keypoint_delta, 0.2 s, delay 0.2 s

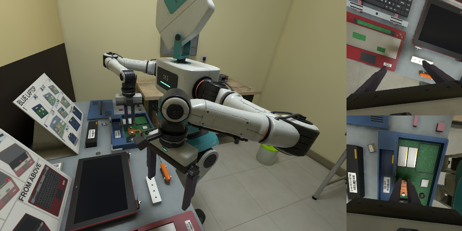R -202 459 786, 0 100 1, 95 0 32, 19. L 17 395 325, 0 100 0, -73 0 68, 128. Base. Camera 512, 4 45 89, 100 -9 0

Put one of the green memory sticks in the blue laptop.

R437490556471499503528500493 L500500500 B500500500
